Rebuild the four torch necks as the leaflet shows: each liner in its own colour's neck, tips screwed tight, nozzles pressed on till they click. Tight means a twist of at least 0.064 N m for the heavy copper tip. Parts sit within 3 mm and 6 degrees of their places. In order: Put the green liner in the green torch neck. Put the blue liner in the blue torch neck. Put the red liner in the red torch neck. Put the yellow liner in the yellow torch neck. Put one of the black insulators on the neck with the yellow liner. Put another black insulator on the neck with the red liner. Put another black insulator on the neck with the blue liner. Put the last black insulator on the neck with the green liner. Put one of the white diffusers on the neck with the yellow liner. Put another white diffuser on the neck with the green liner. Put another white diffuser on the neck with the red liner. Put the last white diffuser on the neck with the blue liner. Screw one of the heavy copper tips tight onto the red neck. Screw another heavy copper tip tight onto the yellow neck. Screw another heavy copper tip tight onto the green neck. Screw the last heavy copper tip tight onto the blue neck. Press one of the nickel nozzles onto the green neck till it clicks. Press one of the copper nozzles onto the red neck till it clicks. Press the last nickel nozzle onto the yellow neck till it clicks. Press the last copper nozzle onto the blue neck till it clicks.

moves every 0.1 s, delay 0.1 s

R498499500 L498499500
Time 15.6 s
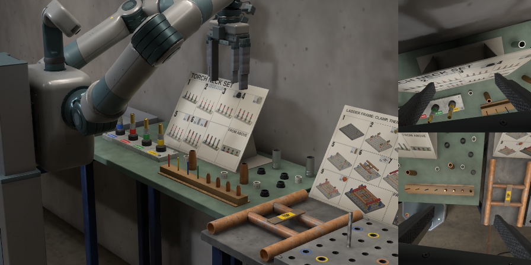C517 R517602701500600500555500417128e470559634 L517622815500600500555500417128e438569843

B497500505
B490499517
B480497533
B471495548
B464494559
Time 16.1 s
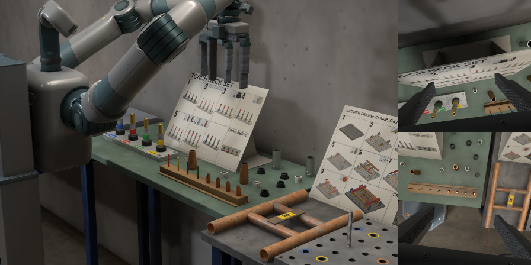C517 R516602707499600500561501421128e472559636 L508623821499600500561500421128e429569843

B460493565
B459492567
B461493566
B465494559
B472495548
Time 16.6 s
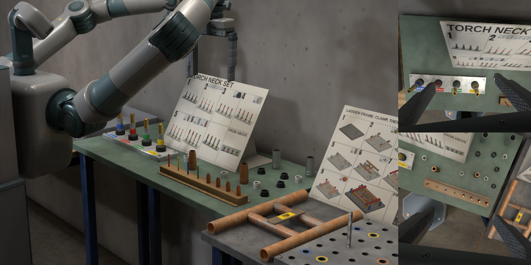C517 R505602726499600500578500438128e481559647 L471622835500600500578500438128e390569838

R499499501 B480497533
B490499517
hold
hold
hold
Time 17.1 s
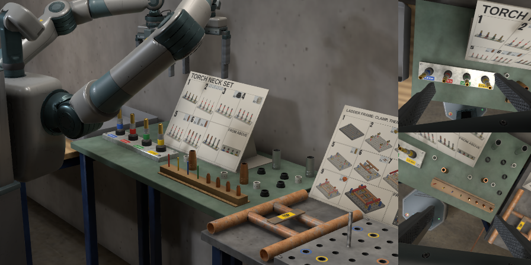C517 R501602733499600500583500445128e484559654 L458622838500600500583500445128e373569833

hold
hold
hold
hold
hold
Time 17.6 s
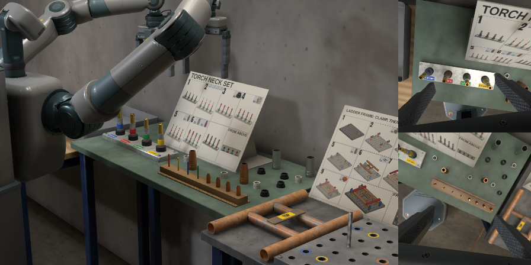C517 R501602733500600500583500444128e484559653 L457622838500600500583500445128e373569833

hold
R498499499
R498499497
R498500496501501500500
R498501494501501501500
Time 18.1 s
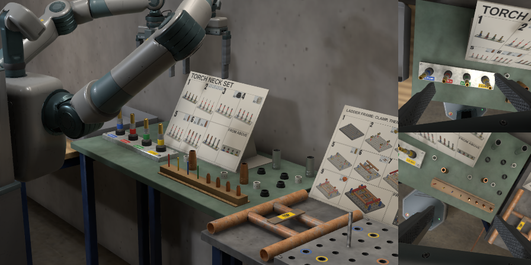C517 R501602732499600500583500444128e484559653 L458622838500600500583500445128e373569833

R499502493501502502500e501505494
R499502491501502502500e500506492
R499503489502502502500e500508490
R498504488502502503500e501511488
R498506487502503503500e502513487
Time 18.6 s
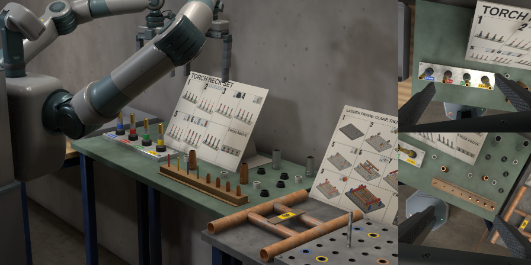C517 R501604729497600502581504442128e484562649 L458622838500600500583500444128e373569833

R497507486502503504500e502515486
R497508486503503504500e502517485
R496509485503503505500e502519484
R496510486503502505500e503521484
R495512486503502506500e504522485
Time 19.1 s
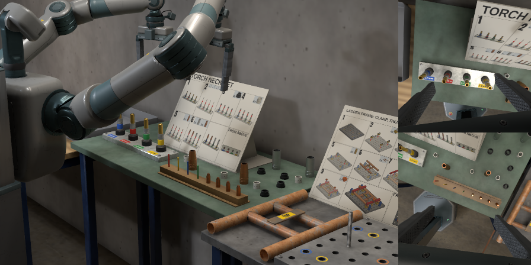C517 R500608723490599507578512439128e484569642 L458622838500600500583500444128e373569833

R494513487504502506500e505524485
R493515488504502507500e505526485
R492516489504501507500e506529487
R491517491504500507500e508530490
R490517493504500507500e508531491
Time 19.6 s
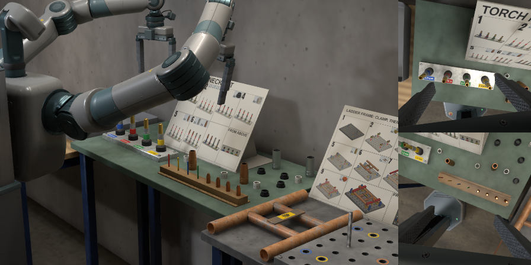C517 R498614718481597514575524438128e486581635 L458622838500600500583500445128e373569833

R489517496504499508500
R488518498503498508500
R487517500503497508500e512532500
R485517502503496508500e513534502
R483517505503495508500e515536505
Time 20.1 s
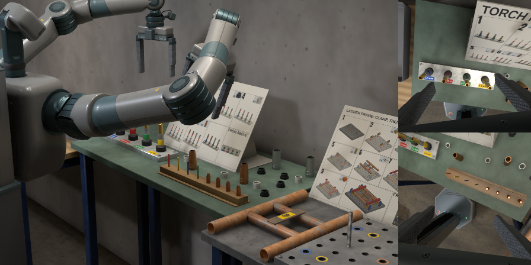C517 R494623716469593519573536442128e489595631 L458622838500600500583500444128e373569833

R483516507503494508500e517535510
R483515510503494507500e517532513
R483513511502493506500e518533515
R483512513502493505500e518530518
R484510514501493504500e519527521
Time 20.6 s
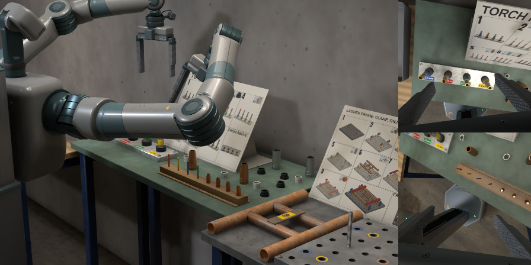C517 R487630720457588520573547450128e496609634 L458622838500600500583500444128e373569833

R485509516501494504500e518521523
R487507517500495502500
R490506518500496501500
R492505518499496500500e514512526
R494504519499497499500e514507525 Le503500499
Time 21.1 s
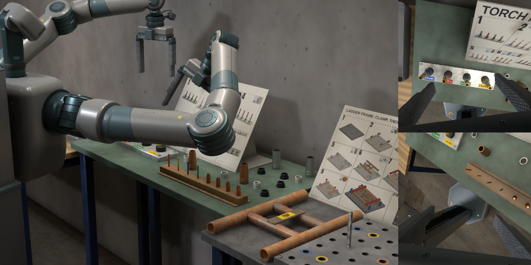C517 R482634728452586516575550456128e503619644 L458622838500600500583500445128e373569833

R495503519498498498500e513503525 Le503501498
R496502520498499496500e511500527
R497500520498499495500e511497526
R498499520498499495500e510494525
R498498519498500495500e509492524
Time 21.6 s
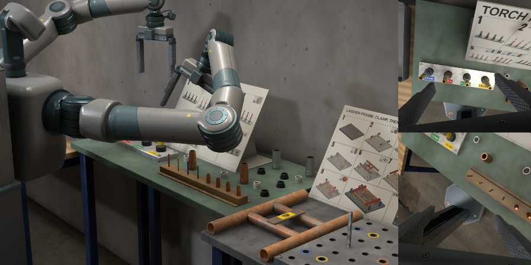C517 R481635736455589512578545457128e509620655 L458622838500600500583500444128e373569833

R498497518498500494500e508490523
R497496517498500494500e507488522
R497495516497500493500e506484521
R498494515497501493500e505483521
R499493514497501492500e504482519
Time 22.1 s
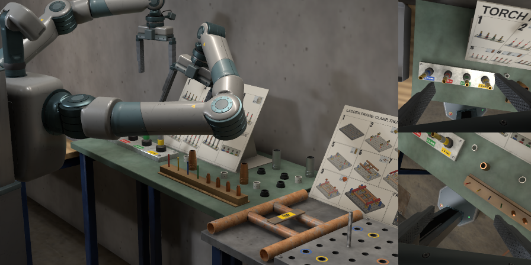C517 R480634744463593508582536456128e512615665 L458622838500600500583500445128e373568833

R499493513498501492500e502480518
R499492512498501492500e502481517
R500492510498502492500e500479515
R500492509498502492500e499478514
R501492508498502492500e498478512
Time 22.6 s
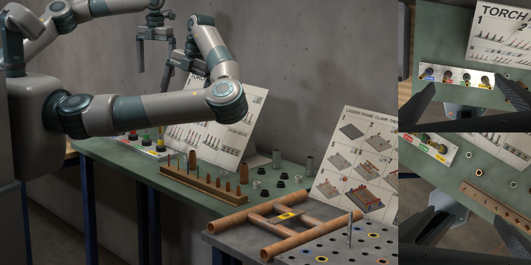C517 R481631750475597505585524453128e514606673 L458622838500600500583500444128e373568833

R501491507498502492500e498480512
R501491506498502492500e498481510
R501491505498502492500e497480509
R501491504498502493500e497482507
R501492504499503493500e497484506
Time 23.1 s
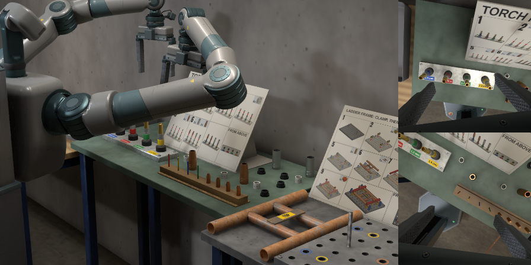C517 R482628753487599502585512450128e513597677 L458622838500600500583500444128e373568833

R502492503499503494500e496484505
R501493502499502494500e496485504
R501493501499502495500e497489504
R501494501499502496500e497490503
R501494501500502496500e497491502
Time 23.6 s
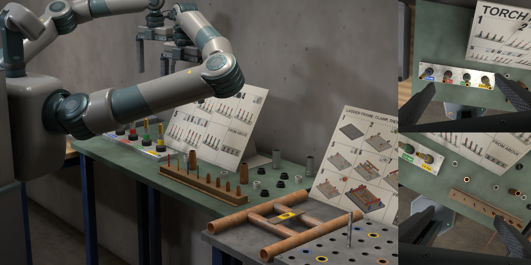C517 R483625754496600500584504446128e511590679 L458622838500600500583500445128e373569833

R500495501500501497500e498493502
R500496500500501497500e498494502
R499497500
hold
R499498500
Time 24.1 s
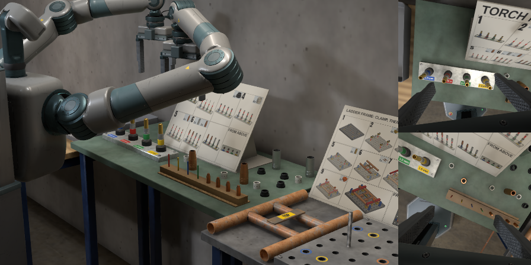C517 R484624754500600500583500445128e510587679 L458622838500600500583500444128e373569833

hold
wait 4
R497498499
R496498499
hold
hold
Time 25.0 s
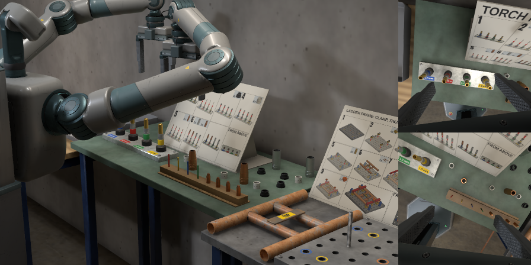C517 R484624754500600500583500445128e510586679 L458622838500600500583500444128e373569833

hold
R500506496500502500500 L488500496
R503515491500503500460 L476501492
R507530484500506500460 L459502487
R509541478500508500460 L446504483
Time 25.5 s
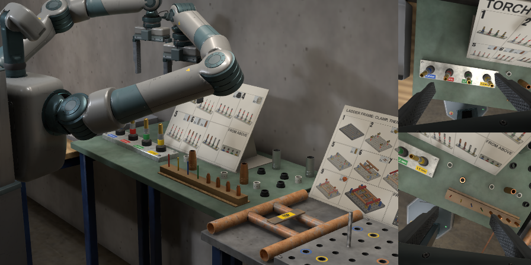C517 R485627753500600500582500443095e510588678 L453623837500600500583500444128e370567835

R511549474500510500460e502536467 L437505480
R512552472500510500460e499537464 L433505478
R513553472500510499472 L433505478
R513553472500510499500 L433506478e445491514
R512553474500510500500 L433507479e446492511
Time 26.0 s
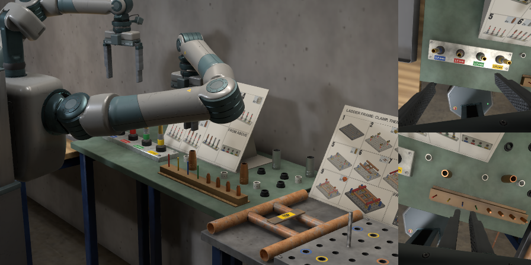C517 R490649741500600500572500431020e510604664 L426625828501600501583500444128e345561846

R511551475500509500500 L433507479
R508542481500508500500 L432507479
R505530487499506499500 L433507478
R502516494 L434508479
L437510480e452501502
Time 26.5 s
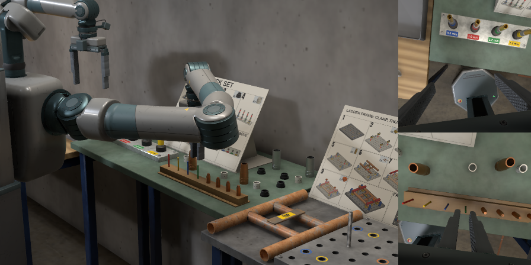C517 R495669733500600500563500423020e507617651 L397629819501600501583500444128e320559850

L450511484
L465511489
L482507494
hold
hold
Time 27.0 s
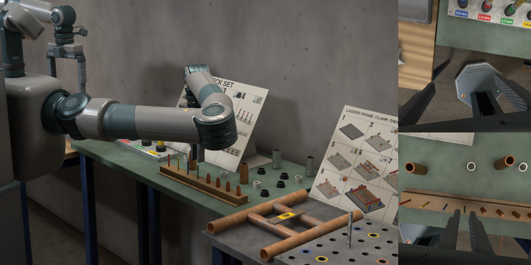C517 R495670732500600500563500422020e506618650 L380633813500600500583500444128e304559851

hold
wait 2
L498500500
L497499500
hold
hold
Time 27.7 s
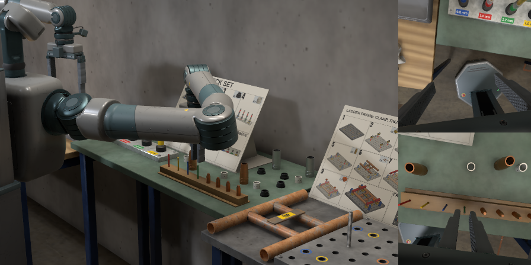C517 R495670732500600500563500422020e506618650 L380633813500600500583500445128e304560851

hold
hold
R499506500
R499513500
R499518500
R499517500
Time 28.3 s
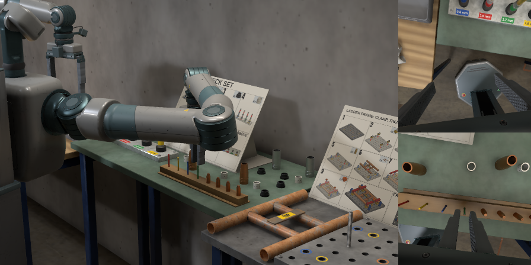C517 R495673732500600499563500422020e506619650 L380633813500600500583500445128e304560851

R499511500
R498504500501500500500
hold
R499499499500500500480
hold
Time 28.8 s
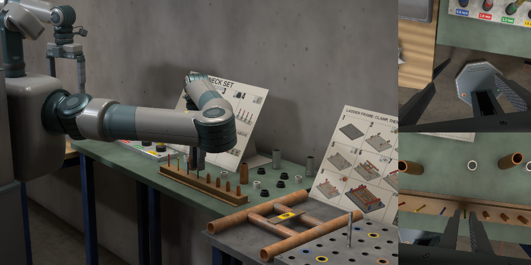C517 R495677732500600500563500422020e506620649 L380633813500600500583500444128e304560851

hold
hold
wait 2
R498489500
R498477500
R498459501
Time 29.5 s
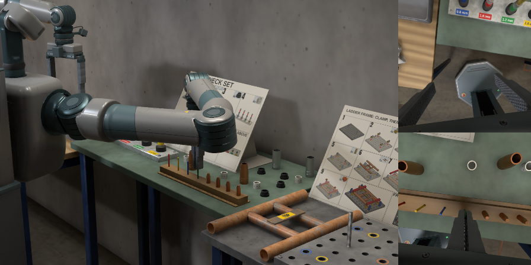C517 R495675732500600500563500422003e506620649 L380633813500600500583500445128e304560851

R498445503
R495436507e507474519
R493434511500500500500e507467524
R489436517
R486439524
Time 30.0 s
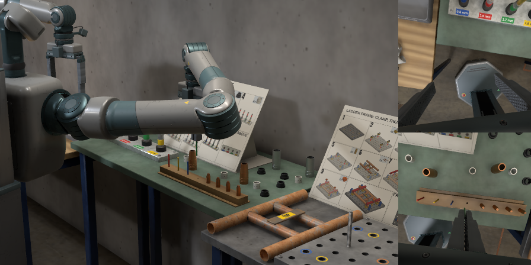C517 R494650735500600500563500422003e508612655 L380633813500600500583500445128e304560851

R481446533
R477454541
R472466549e501454554
R470476555e498456557
R468487557e496462558
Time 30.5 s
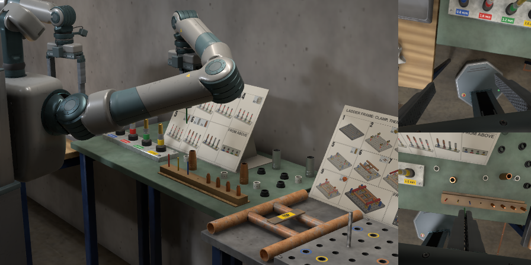C517 R485630752500600499563499422003e510593674 L380633813500600500583500444128e304560851

R468496558e495470560
R468504559e494477561
R468508559e492481561
R468512559e490486562
R469514558e488489561
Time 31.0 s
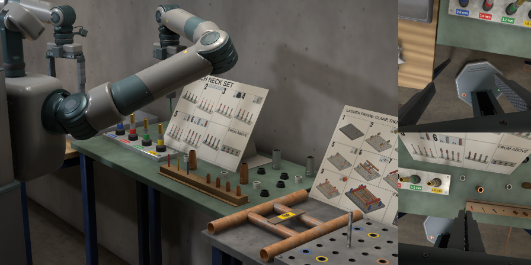C517 R471630778500600499563499422003e508578701 L380633814500600500583500444128e304559851

R469516558e486493561
R469516558e484495561
R469517558e481498561
R470517557
R470518556
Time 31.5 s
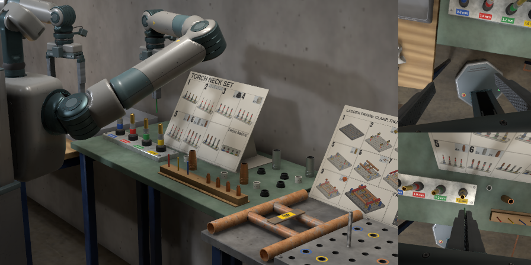C517 R458637804500600499563499422003e501574728 L380633814500600500583500444128e304559851

R472519553
R478519542
R485517529e487507529
R493510514
R497504505
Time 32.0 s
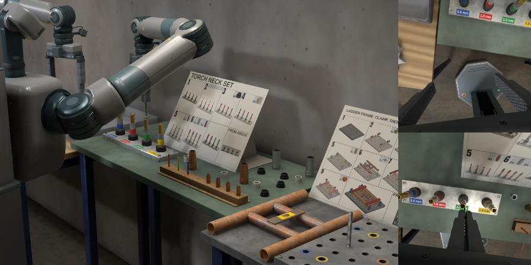C517 R448645823500600499563499422003e492576750 L380633814500600500583500444128e304559851

hold
R500500499
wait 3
R500499498
R501499498
hold
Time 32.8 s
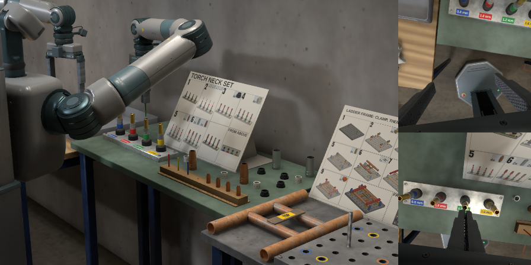C517 R448645824500600500563500422003e491577751 L380633814500600500583500445128e304559851

hold
hold
R499507498
R498515498
R499526498
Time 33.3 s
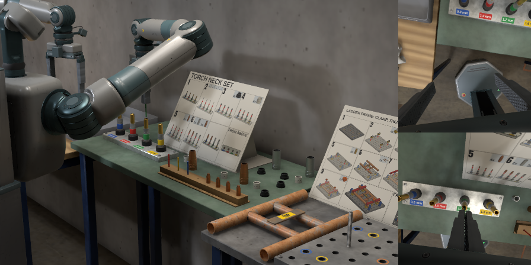C517 R448647824500600500563500422003e492577751 L380633814500600500583500445128e304559851

R499531498
R500530498
R499525498
R500514499
R499506499
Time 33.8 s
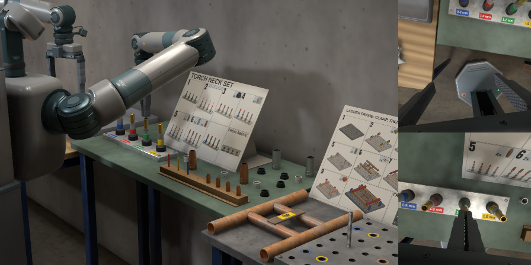C517 R448659824500600500563500422003e494583752 L380633814500600500583500445128e304559851

hold
hold
R500499499500500500517
hold
hold
hold
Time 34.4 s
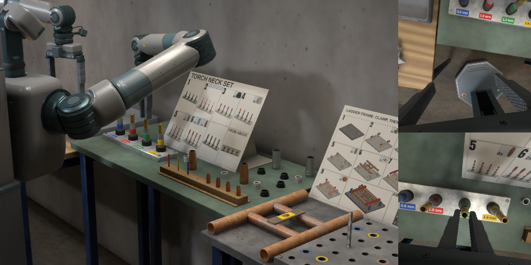C517 R448660824500600500563500422020e494584753 L380633814500600500583500444128e304559851

R499498499
R499489499e497493499
R501478496
R506465486
R512460473
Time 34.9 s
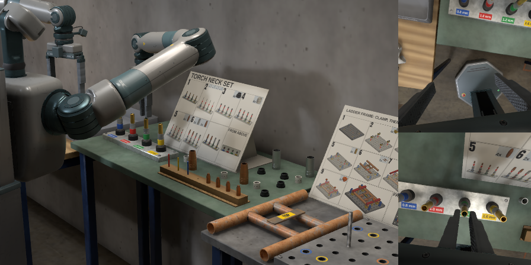C517 R448657823500600500563500422020e494582752 L380633814500600500583500445128e304559851

R519467458
R524481447e522495450
R528496441e526503444
R529505440e526509442
R528512440e525516442
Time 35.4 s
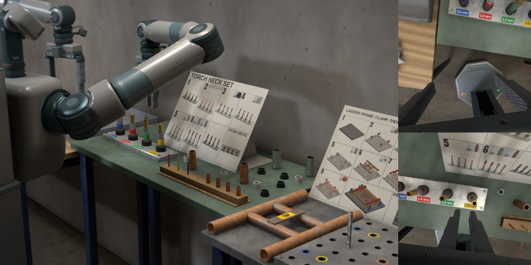C517 R456645806500600501563501422020e501578733 L380633814500600500583500444128e304559851

R528515440e522519441 L499500499
R527518440
R527519441
R526520441
R527521442e510531437
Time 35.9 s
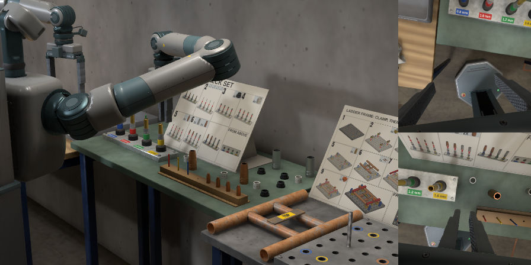C517 R469652780500600501563501422020e511586705 L380633813500600500583500445128e304559851

R527521442e505531436
R527522443e501533435
R525522443
R524523446
R519521457
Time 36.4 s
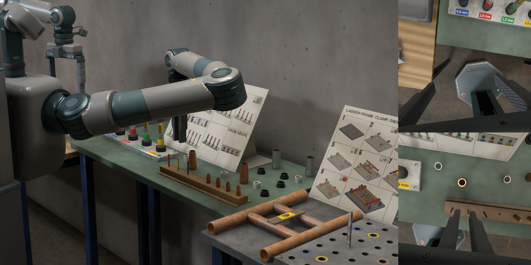C517 R481662754500600501563501422020e513601675 L380633813500600500583500444128e304559851

R513518471
R506511485
hold
hold
hold
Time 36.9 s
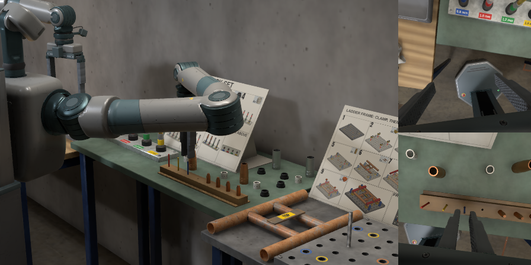C517 R487670742500600500563501422020e510612661 L380633813500600500583500445128e304560851

hold
hold
R499499500
hold
R498499501
hold
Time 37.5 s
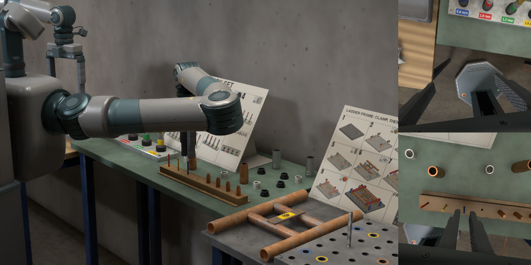C517 R487670742500600500563500422020e510611661 L380633813500600500583500444128e304559851

hold
hold
R499506500
R499513499
R498517499
R498516499
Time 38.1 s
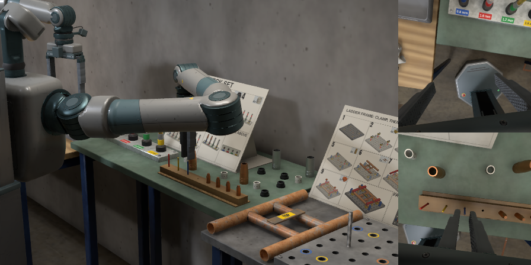C517 R487672742500600500563500422020e511612661 L380633813500600500583500444128e304559851

R498510500
hold
R499500500
R499499500500500500480
hold
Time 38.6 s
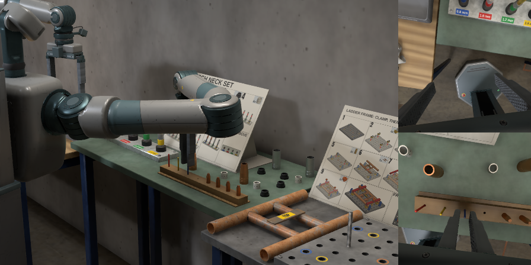C517 R487676742500600500563500422020e511613661 L380633813500600500583500444128e304559851

hold
hold
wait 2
R499488500
R499476500
R498457501e500484505
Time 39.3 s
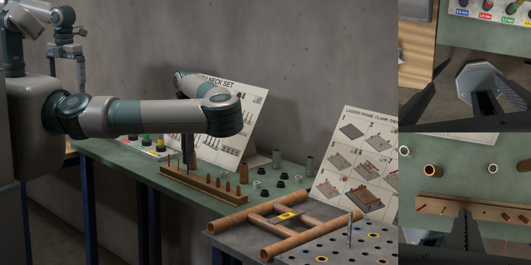C517 R487674742500600500563500422003e511613661 L380633813500600500583500444128e304559851

R496444503e500475510
R493435508
R490434514
R485437523
R481442531
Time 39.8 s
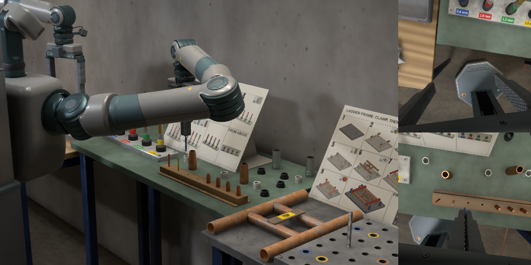C517 R485649746500600500563500422003e511603666 L380633813500600500583500445128e304560851

R475450539e497452550
R471458546
R468468552
R466476556
R464486558501500500500e487468563
